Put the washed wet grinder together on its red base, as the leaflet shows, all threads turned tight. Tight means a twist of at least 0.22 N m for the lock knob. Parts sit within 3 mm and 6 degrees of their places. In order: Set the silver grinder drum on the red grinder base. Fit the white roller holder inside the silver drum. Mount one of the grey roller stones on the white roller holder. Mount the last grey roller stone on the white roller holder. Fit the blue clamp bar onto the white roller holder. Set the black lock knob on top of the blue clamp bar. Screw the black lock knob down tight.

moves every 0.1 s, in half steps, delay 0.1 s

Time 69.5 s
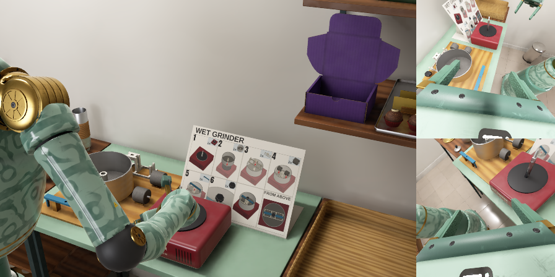C529 R459724532456567561585507553110e459663435 L349694619580557483471513405110e273661564

hold
B502499498
B507496493
L502500501 B514493487
B520489481
B524486476
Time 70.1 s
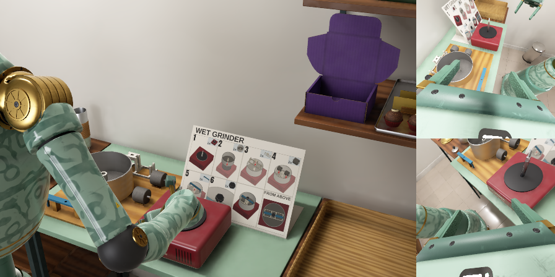C529 R463724532458567562586507550110e461663435 L356694622580557481468513406110e277661568

B527485474
B528485473
B527486474
B523487477
B519489482
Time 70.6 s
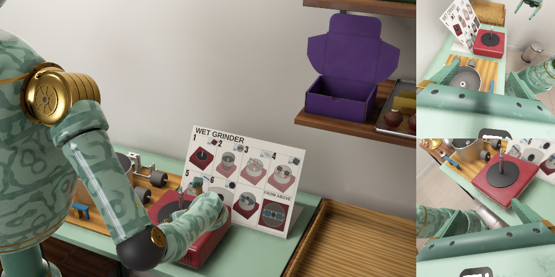C529 R481725532464567566591508541110e469663435 L384695632577557473459513410110e299661585

B513493487
B506497494
hold
hold
hold
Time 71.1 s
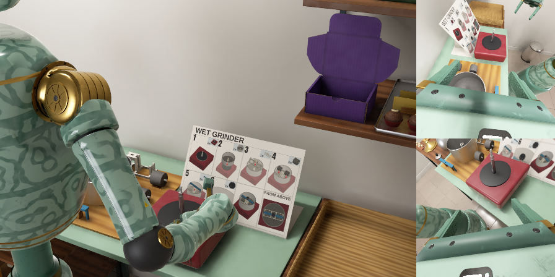C529 R487725531467567567592508539110e472663435 L393694634576557470456513411110e308661592

hold
hold
L500500500
L499502502504500502500
L501504507507500503500
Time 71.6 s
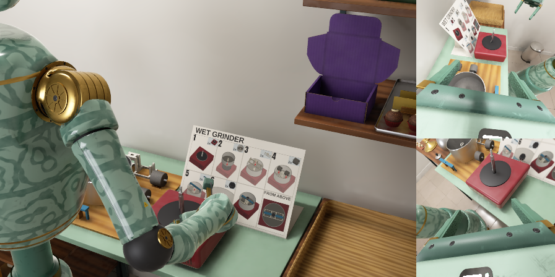C529 R487725531467567567592508539110e472663435 L393695634576557470456513411110e308661592

L505506513513502506500
L507510519518502508500e503492512
L507512523522502510500e502488514
L506510529528504511500e504488515
L508510536534506513500e505486518
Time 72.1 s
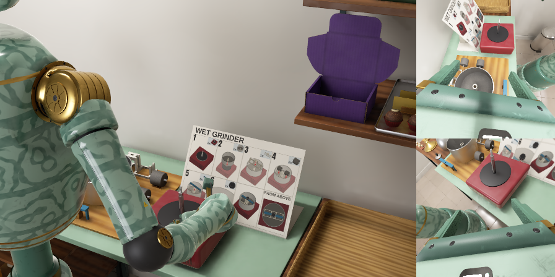C529 R487725531467567567592507539110e472663435 L394697639571567479453524415110e309660594

L508508545539506516500e506484520
L509504552544506515500e506484520
L508498559550510516500e508482521
L508490565556512517500e508478521
L509480572562514519500e507476523
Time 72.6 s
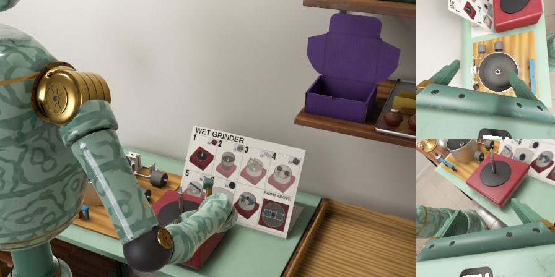C529 R487725531467567567592507539110e472663435 L397698653560580506441549435110e311655599

L512470576566518519500e506474525
L515456577570520519500e506472525
L520440577575524519500e504470524
L524426573579530520500e504468524
L528416563581532524500e505466522
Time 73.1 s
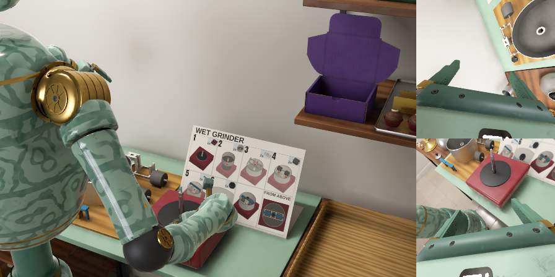C529 R487725531467567567592508539110e472663435 L402686674552572547423563489110e313648606

L536406552585536526500e503464521
L543398537587540526500e502462521
L548396520588544529500e500462520
L553398500587548531500e499462517
L553408480587548535500e497460516
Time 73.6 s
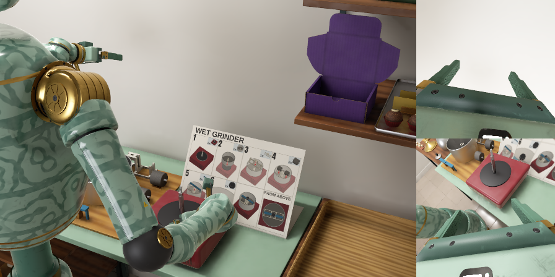C529 R487725531467567567592508539110e472663435 L413660684562534571422519559110e315637612

L552418462586550537500e496460514
L549430450584552538500e492460512
L543442440580554536500e491462509
L535458432574554536500e490458508
L524472432567554537500
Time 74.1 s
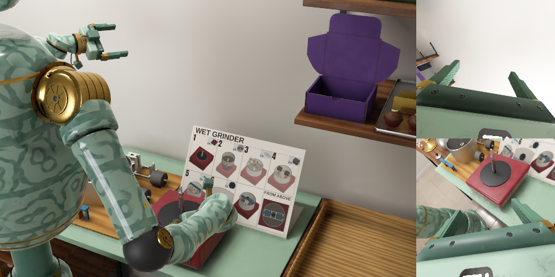C529 R487725531467567567592508539110e472663435 L426641671586510549466440572110e313626616

L510490434562552542500
L493508442558548546500e484456501
L477526454555542549500e483460499
L463538470551538552500e482468496
L450546484546532554500e486466498
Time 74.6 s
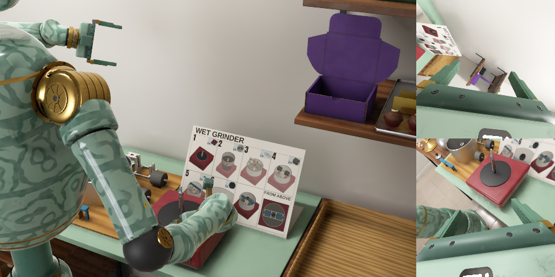C529 R487725531467567567592507539110e472663435 L425643656593531517526407528110e309614617

L440550497543526555500e483470494
L432546509541524554500
L426540517540520553500
L424534522539516551500
L427526526536512547500
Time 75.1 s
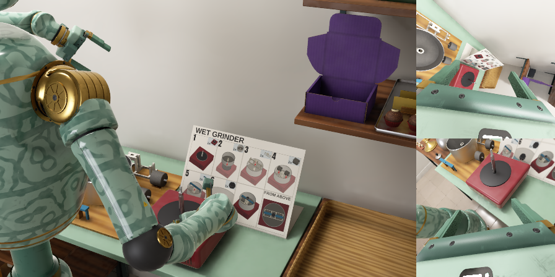C529 R487725531467567567592508539110e472662435 L406656657571568518570431481110e304606615

L431518526533510544500
L434510529532508541500
L438506529529506537500
L446500528524504533500
L451496526522504528500
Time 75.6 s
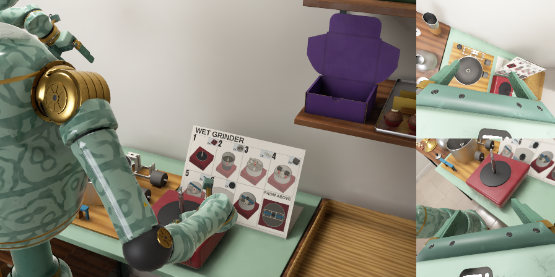C529 R487725531467567567592508539110e472662435 L387660666543582537587472459110e300601613

L457494522520502524500
L463492518515500520500
L471492515513500515500
L479494512510500511500
L486494507506500507500
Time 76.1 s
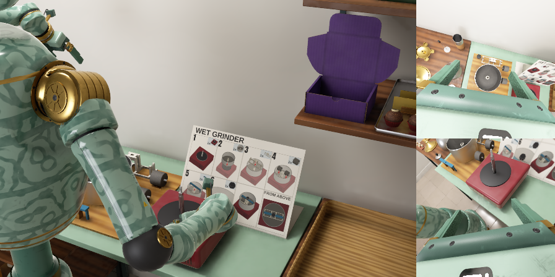C529 R487725531467567567592508539110e472662435 L377658671528582550589497455110e298599612

L492498503503500503500
hold
hold
R495488515507488485460
R488474532513476471460
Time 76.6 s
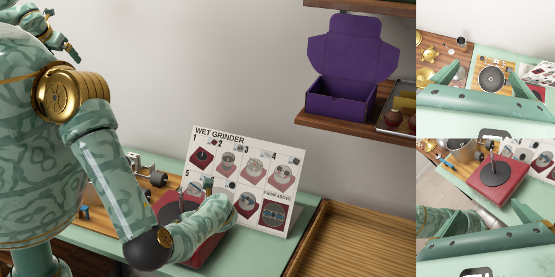C529 R487724531467567567592506540108e472662435 L376658672526582551589500455110e298599612

R480464544517466457460
R475458550520458447466
R472456551521454444500
R472454551519454443500e501516522
R473454549517454444500e503516528
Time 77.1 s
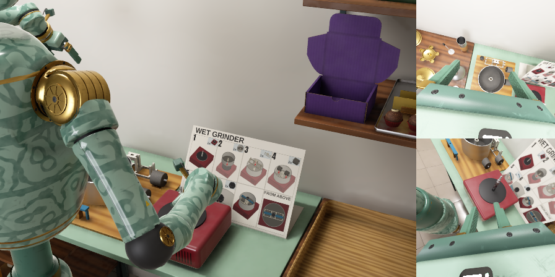C529 R480714544473569568563459566036e472664439 L376658672526582551589500455110e298599612

R474456552517454444500
R474456552517452444500 L500498500
R472456551514452445500
R472458551512452444500
R472458551512452444500
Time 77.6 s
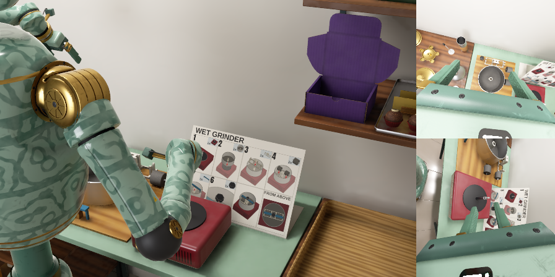C529 R473702559481571568497431572036e475668448 L376658672526582551589500455110e298599612

R473460549510452443500
R473460549510452445500
R472460551507452446500
R472462551506452443500
R472464551505450445500
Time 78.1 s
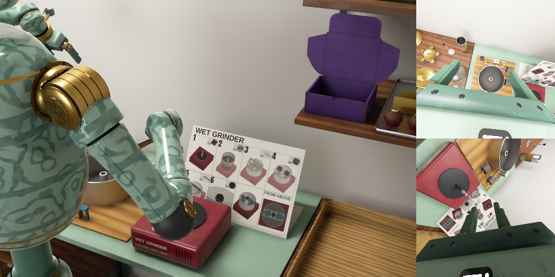C529 R465691573490573567432446549036e481669465 L376658672526582551589500455110e298599612

R473464549503450446500
R473466549502450444500e510492579
R471466548501450445500
R471466548500450447500
R473468549498448446500
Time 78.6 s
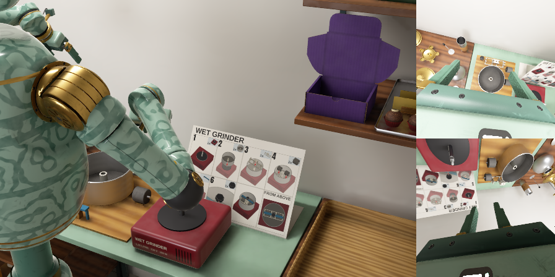C529 R457681587497575566400492505036e485667487 L376658672526582551589500455110e298599612

R473470549496448446500
R471472550496448446500
R471472550495448447500
R471472548493448448500
R472474547493448448500
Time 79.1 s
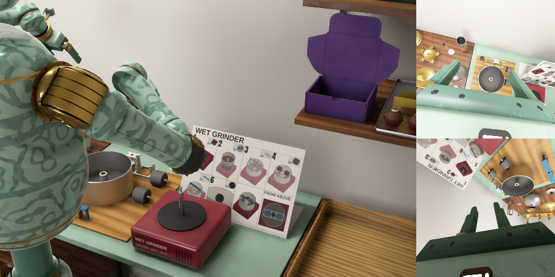C529 R450674601505577563420541456036e486657509 L376658672526582551589500455110e298599612

R473474549491446448500
R473476549490446449500
R471476548488446449500
R472478547487446450500
R472478547487446450500
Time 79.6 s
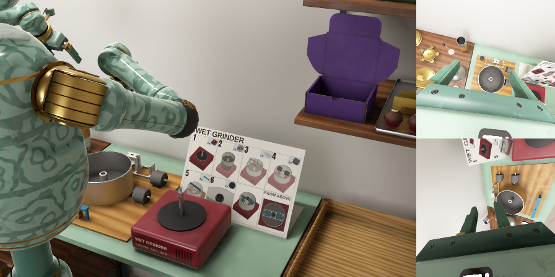C529 R442667615512579560480561423036e482644528 L376658672526582551589500455110e298599612

R472478547485446451500
R472480547483446450500
R471480548482444452500
R471480548481444454500
R472480547481444454500
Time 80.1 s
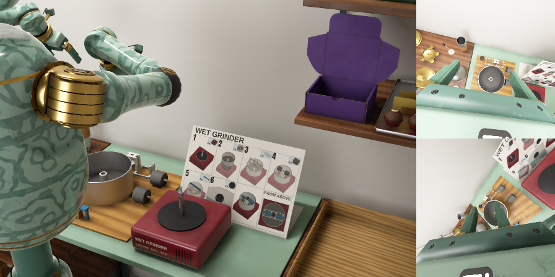C529 R434662629519581555548541423036e472629543 L376658672526582551589500455110e298599612

R472482547481446454500
R476484542482452461500
R480486535484458468500
R485490524488470477500
R490494513495482487500
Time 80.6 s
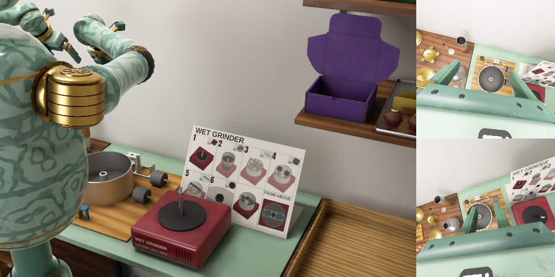C529 R428658641525582551587504451036e455618552 L376658672526582551589500455110e298599612

R496496505498492495500
hold
hold
hold
R500502500
R501506498e500512500 L501506498e502506501
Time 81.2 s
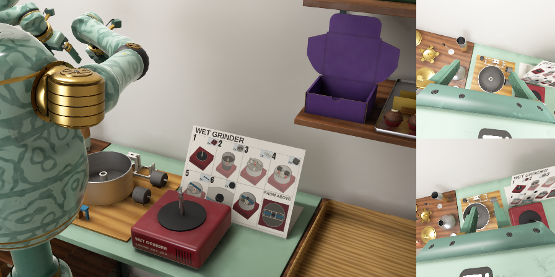C529 R427658642526582551590500455036e452617553 L376658672526582551589500455110e298599612

R501514498e500524500 L501514498e500520500
R500520500e500530500 L500520500e499534502
R500526500e500534500 L500526500e497542501
R498534499e500542500 L498534499e499546502
R499540497e502548501 L498540499e499552502
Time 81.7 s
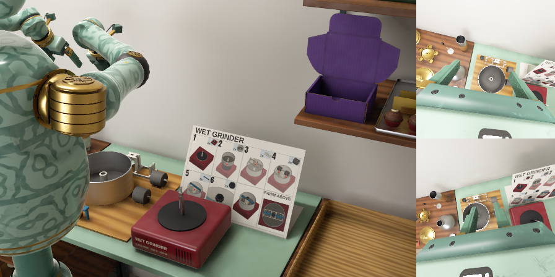C529 R427662642525582551590500455036e452623553 L376662672526582551589500455110e297606612

R501546498e502552501 L500546500e499558502
R502552501e500554500 L501552498499500502500e501558503
R500548500e500550500 L501548498e501552503
R498540499e502544501 L500540500e499546502
R501538498e504544502 L498538499e497544501
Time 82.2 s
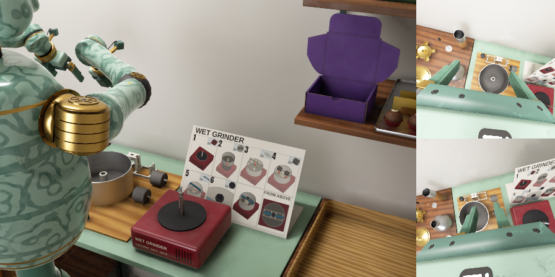C529 R427676642525582551590500455036e452637553 L376676672525582551589500455110e297621612

R501538498e504544502 L499538497e497546501
R500538500e503542503 L501536498e499544502
R500542500e503546503 L500542500e499548502
R499540497e504548502 L500540500e499548502
R499538497e504544502 L501538498e499542502
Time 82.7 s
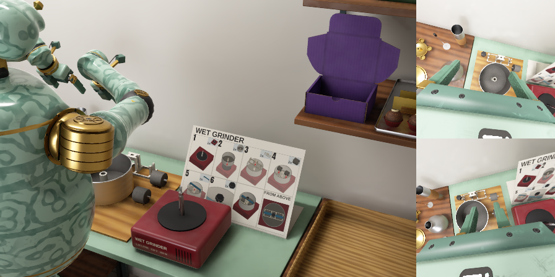C529 R427687642526582551589500455036e453650554 L376687672525582551589500455110e297634613

R500536500e503540503 L501536498e499540502
R500536500e505540504 L501536498e499544502
R500536500e505542504 L500536500e499544502
R501538498e505544504 L500538500e499542502
R501538498e505544504 L500536500e499542502
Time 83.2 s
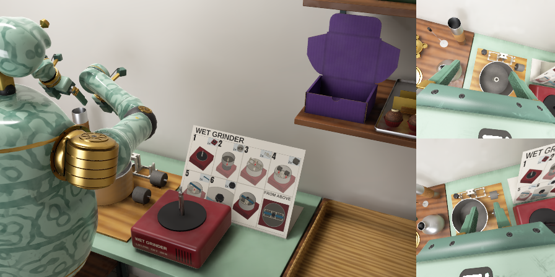C529 R427698642525582551590500455036e454662555 L376698672525582551589500455110e297646613

R500536500e505542504 L499538497e499542502
R500536500e506542505 L499538497e499542502
R500540500e506546505 L500540500e498544504
R501540498e506548505 L500540500e500546504
R501540498e506548505 L501540498e498546504
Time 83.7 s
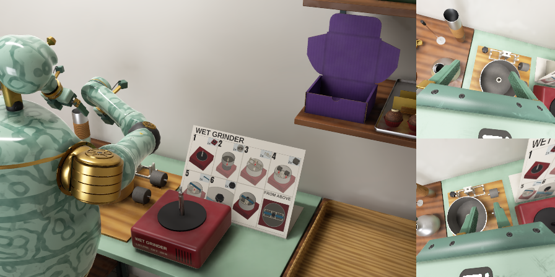C529 R427709642525582551590500455036e455674556 L376709672525582551590500455110e296658614

R500540500e506546507 L501538498e498544504
R500540500e506548507 L500538500e498546504
R501540498499500502500e507548508 L500540500e498546504
R501542498e508548506 L500542500e498546504
R500540500e506546507 L501540498e498546504
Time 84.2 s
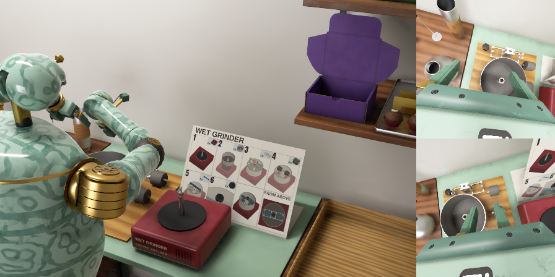C529 R427721642525582551590500455036e457688558 L376721672525582551589500455110e296671614

R498538499e506546507 L499538497e498544504
R498536499e506546507 L498536499e498542504
R501536498e507546508 L500536500e500540504
R501538498e507546508 L500538500e500542504
R500538500e507546510 L500536500e498542504
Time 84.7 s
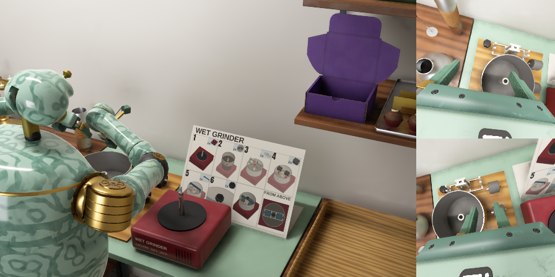C529 R427732642525582551590501455036e459701560 L376732672525582551589500455110e295683615

R498538499e507548510 L499538497e498544504
R498536499e507546510 L501536498e498544504
R501530498e507542510 L501532498e498540504
R499522497e506538511 L500522500e498536504
R499516497501500498500e505528509 L499516497e499526502
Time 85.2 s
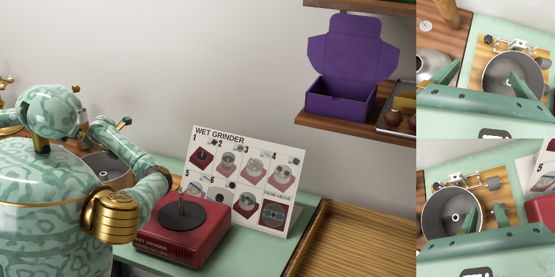C529 R427742642525582551590501456036e461713562 L376742672526582551589500455110e295695616

R498508499e503514503 L499508497e498516499
hold
hold
hold
hold
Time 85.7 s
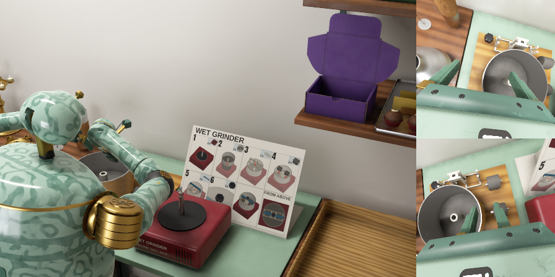C529 R427744642526582552590500456036e462717564 L376744672526582551589500455110e294699616

hold
R492508507 L500514496500500500460
R485520519499500502500 L501528492500498500460
R481534522 L501540494500498500460
R483546519 L502550495500500500466
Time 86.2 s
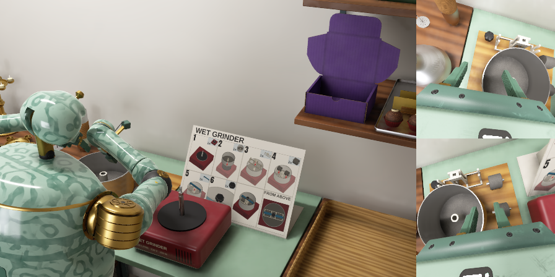C529 R425746644525582551590500455036e459717564 L376747671525582551590500456070e295699616

R491554509 L502552496
R497556503 L499550497
R501550498 L498544499
R501540498 L500536500
R501526498 L501524498
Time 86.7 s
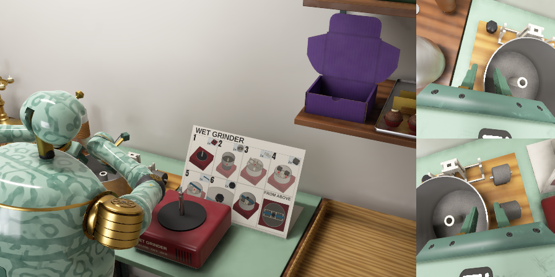C529 R423760647525582551589500455036e455721563 L376761671525582551590500456036e295703617

R501516498 L499514497
R501508498 L498508499
R498502499
hold
hold
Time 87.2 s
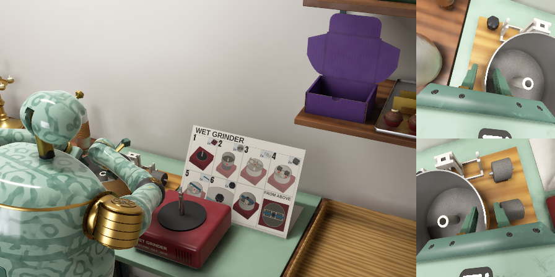C529 R423765647525582551590501455036e455722563 L376765671525582551590500456036e296704617

hold
hold
hold
R501498498 L499498497
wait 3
R500500500500500500464 L500498500500500500464
hold
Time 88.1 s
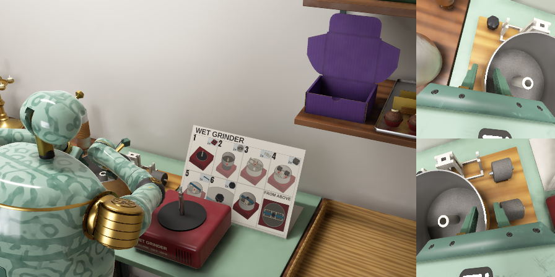C529 R423765647525582551590501455036e455722563 L376765671525582551590500456036e296704617

hold
R503498497500500500500 L496500500
hold
R503498497
R503496497 L496496500
R503490497 L496490500
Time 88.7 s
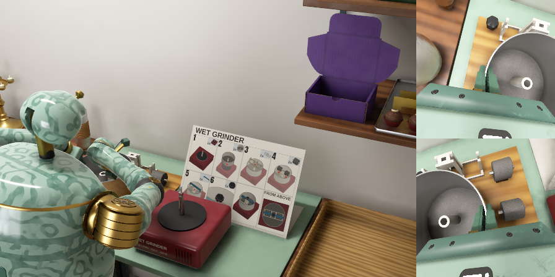C529 R423765647525582551589501455004e454722563 L376765670525582551590500456004e296704617

R503476497 L496478500
R503460497 L497460501
R502442496 L497440501
R503426497 L497424501
R508414493 L503414497
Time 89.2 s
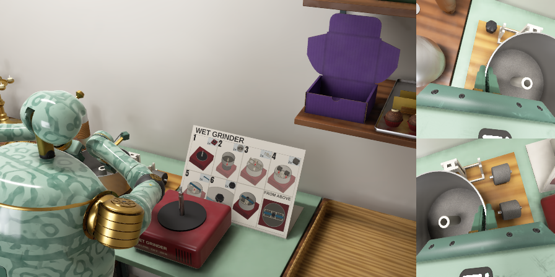C529 R423756647525583550589500455004e455720564 L376757670524583550590500456004e296703617

R518406484 L514406489
R532408473 L526408477
R546418462 L541418464
R557432451 L551432455
R564444446e575496479 L559444448
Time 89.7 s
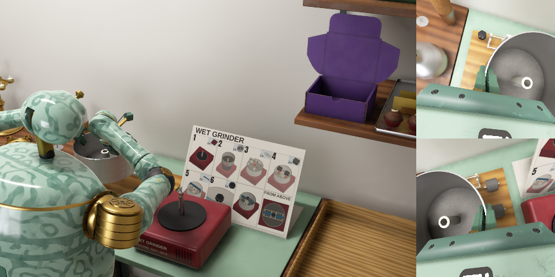C529 R429737642525583550589500455004e462715564 L382737665524583550590500457004e299699620

R566450442 L562450445
R569452439 L564452441e560486536
R569454439501496503500 L564454441503500497500
R569452441e590456462 L564452441e573470533
R568452438e591446456 L564452441e573450527
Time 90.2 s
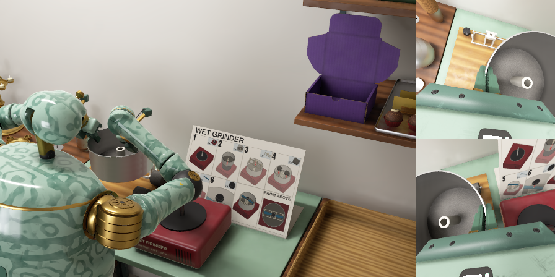C529 R446726627525583551590501456004e483713557 L399726649523583551591501458004e317697631

R566452438e580460451 L565452439e573434518
R568452438500496500500e571470446 L565454439e576426511
R568452438e565474444 L565456439502502496500e580432503
R568458437 L566460438e582440498
R568462437 L567464436e588444490
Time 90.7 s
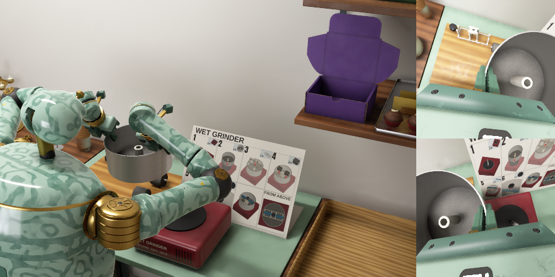C529 R467715609524583550590500456004e503702544 L419715632523583551591501459004e339680635

R569468435502496501500 L567468436503502497500e591454484
R569474435 L567474434e589458479
R572476434 L567482434502502496500e586462471
R572482434 L570488433e585470468
R567488436 L564492437e581482467
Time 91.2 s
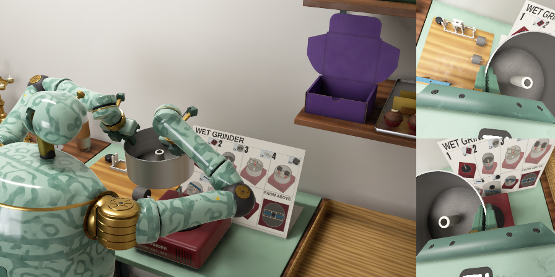C529 R486709592524583551590500457004e517701525 L438710614522583551591500459004e365668630

R559492443 L556494444503502497500e570486466
R548494454 L546496453e555480466
R537498462501496503500 L534500463e539482472
R526498472 L522500475
R514500484 L511502485
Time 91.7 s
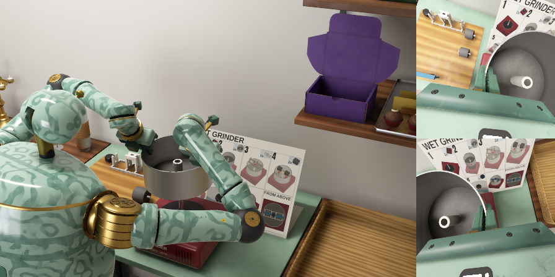C529 R500710580523583551591500458004e522707506 L452711602522582552592500460004e383663621

R506498492 L502500495501502498500
L499496497
hold
R497490497 L496494498
hold
hold
